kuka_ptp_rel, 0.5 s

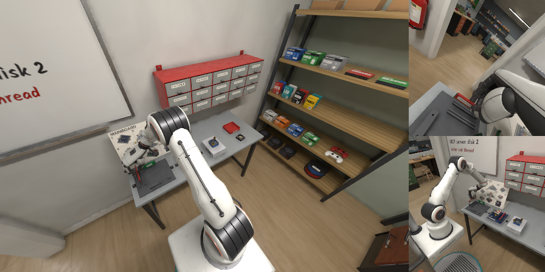R joints -7 46 90 -106 -64 74, 634 237 109, 2 11 -99, -2 99 11, 2, tips 22 56 176, 34 79 178, 9 79 177, -14 60 80, -31 59 72. Torso joints 578. Base. Camera 12 115 880, 61 -38 -70, -52 -85 0

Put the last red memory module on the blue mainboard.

PTP_REL {A1 11.91, A2 -0.11, A3 0.43, A4 -0.68, A5 -9.00, A6 -3.81}
GRIP(0.0)
